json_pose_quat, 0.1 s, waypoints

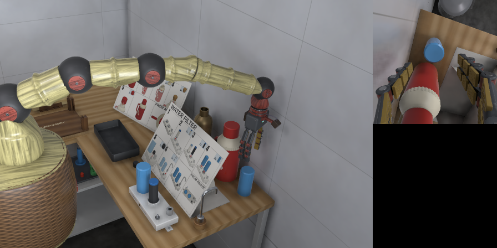R 863 -141 216, -1 0 -100, -88 -48 1, 86. Camera 85 -1185 1156, 36 76 -55, 92 -39 5
{"arm": {"position": [0.863, -0.141, 0.216], "rotation": [0.004, 0.860, -0.510, -0.006], "gripper": 0.086}}

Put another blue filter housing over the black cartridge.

{"arm": {"position": [0.865, -0.141, 0.182], "rotation": [0.002, 0.866, -0.500, -0.002]}}
